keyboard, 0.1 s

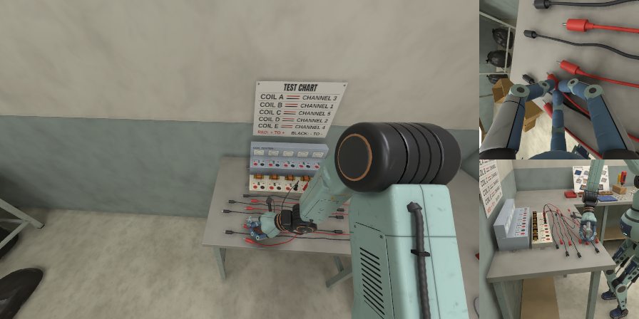R 52 674 326, -63 74 23, 69 67 -26, 6, tips 0 -16 147, 9 2 144, -8 2 144. Base. Camera 691, 0 66 75, 100 0 0

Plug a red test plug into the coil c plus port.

> r11 x6
